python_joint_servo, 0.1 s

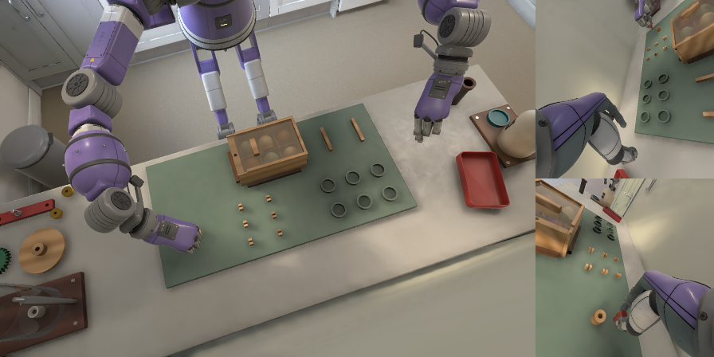R joints 109 37 -73 46 106 -68 -59, 674 -256 77, 5 -3 -100, 50 87 0, 2, tips 15 34 124, 17 59 125, 7 43 69, -10 40 61. L joints 140 64 -110 80 109 -51 -44, 617 362 177, 24 20 -95, -64 76 0, 25, tips 16 -19 124, 15 -74 125, 6 -43 74, -10 -40 66. Torso joints 396. Base. Camera 888 -88 825, -38 8 -92, 30 95 -4
right.servo_j([1.900, 0.646, -1.279, 0.803, 1.848, -1.185, -1.024])
right.gripper.move(0.002)
right.move_thumb(0.015, 0.034, 0.124)
right.move_index(0.017, 0.059, 0.125)
right.move_middle(0.007, 0.043, 0.069)
right.move_ring(-0.010, 0.040, 0.061)
left.servo_j([2.445, 1.109, -1.916, 1.401, 1.910, -0.894, -0.774])
left.gripper.move(0.025)
left.move_thumb(0.016, -0.019, 0.124)
left.move_index(0.015, -0.074, 0.125)
left.move_middle(0.006, -0.043, 0.074)
left.move_ring(-0.010, -0.040, 0.066)
torso.move(0.396)
base.move(0.000, 0.000, 0.000)

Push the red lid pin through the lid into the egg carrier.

right.servo_j([1.960, 0.677, -1.262, 0.881, 1.830, -1.252, -0.955])
right.gripper.move(0.000)
right.move_thumb(0.017, 0.050, 0.119)
right.move_index(0.019, 0.044, 0.119)
right.move_middle(0.007, 0.043, 0.067)
right.move_ring(-0.010, 0.040, 0.058)
left.servo_j([2.445, 1.110, -1.916, 1.402, 1.909, -0.894, -0.773])
left.move_thumb(0.015, -0.019, 0.124)
left.move_middle(0.006, -0.044, 0.074)
